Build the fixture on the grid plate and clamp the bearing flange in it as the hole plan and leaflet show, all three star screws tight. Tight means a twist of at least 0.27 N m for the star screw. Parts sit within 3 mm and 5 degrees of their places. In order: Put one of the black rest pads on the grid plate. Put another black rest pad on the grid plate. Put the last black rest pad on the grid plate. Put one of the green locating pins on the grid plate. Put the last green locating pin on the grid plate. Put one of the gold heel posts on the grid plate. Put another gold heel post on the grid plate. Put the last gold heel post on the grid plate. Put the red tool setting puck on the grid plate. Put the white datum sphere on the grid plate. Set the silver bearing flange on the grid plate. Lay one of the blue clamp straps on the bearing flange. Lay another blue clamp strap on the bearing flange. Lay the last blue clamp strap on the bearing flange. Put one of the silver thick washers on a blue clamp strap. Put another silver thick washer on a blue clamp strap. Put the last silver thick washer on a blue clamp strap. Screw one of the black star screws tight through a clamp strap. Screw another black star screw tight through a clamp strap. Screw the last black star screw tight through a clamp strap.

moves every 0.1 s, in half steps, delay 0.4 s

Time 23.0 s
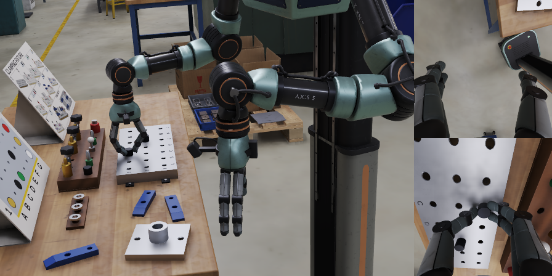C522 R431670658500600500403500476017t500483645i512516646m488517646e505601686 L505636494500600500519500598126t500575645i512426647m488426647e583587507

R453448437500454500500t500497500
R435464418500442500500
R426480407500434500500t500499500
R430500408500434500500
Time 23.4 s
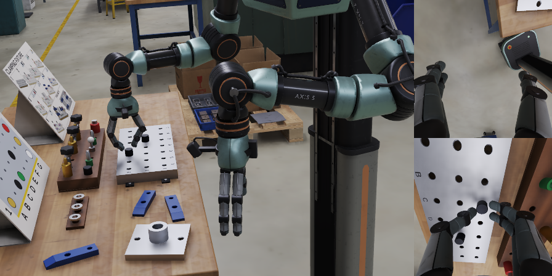C522 R429663655500600500405500467024t500479645i512520646m488520647e502601685 L506635494500600500519500598126t500575645i512426647m488426647e583587507

R440516421500442500500
R455530441500456500500
R470540461499470502500
R487540482499484502500
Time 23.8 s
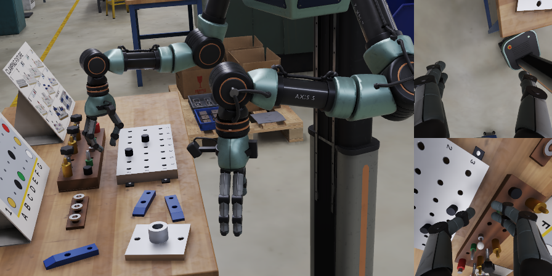C522 R413660634501600500433500426029t500477645i512522646m488523647e489600664 L505636494500600500519500598126t500575645i512426647m488426647e583587507

R495532496500494503500
R500516503
hold
R502500501
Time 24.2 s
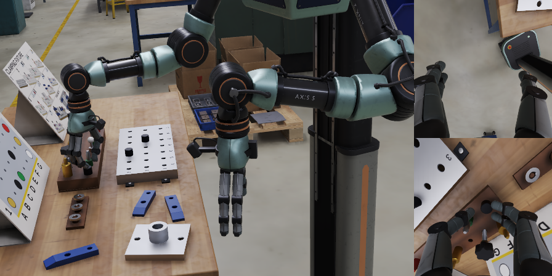C522 R407667626501600500448501415029t500476645i512522646m488523647e480596654 L505636494500600500519500598126t500575645i512426647m488426647e584587507

hold
R502498501
Rt500503500i500496500m500496500
Rt500511500i500489500m500488500
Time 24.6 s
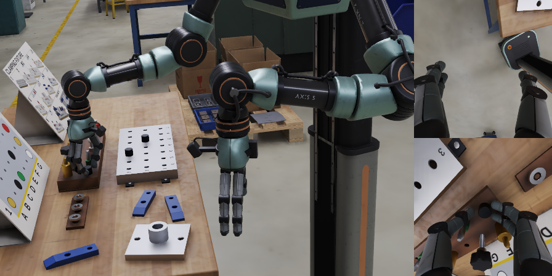C522 R407669627500600500448500414029t500476645i512522646m488523647e480596654 L506636494500600500519500598126t500575645i512426647m488426647e584587507

R502496501i500489500
Rt500501500i500498500m500498500
Rt500503498i500497498m500497498
Rt500508495i500494496m500494496
Rt500511495i500492496m500492496
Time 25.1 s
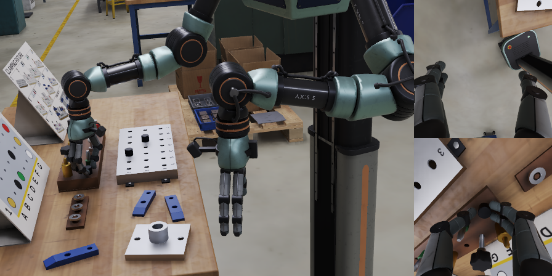C522 R407669626500600500448500414016t500483646i512516647m488516648e480596654 L505636494500600500519500598126t500575645i512426647m488426647e584587507

Rt500512496i500491497m500491497
hold
hold
R500494503
